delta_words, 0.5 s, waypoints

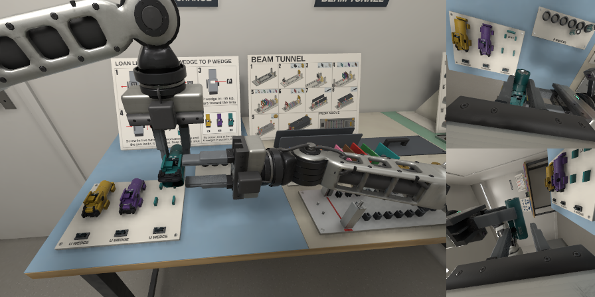R -56 228 241, -100 -1 -9, -1 100 -1, 40. L -87 216 276, 0 100 0, 100 0 8, 28. Base. Camera 396, 0 59 80, 100 0 0

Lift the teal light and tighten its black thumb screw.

R right 2 up 2 near 10 tipaway 0 close 1 L right 1 up 1 near 1 tipaway 0 close 28 B500500500
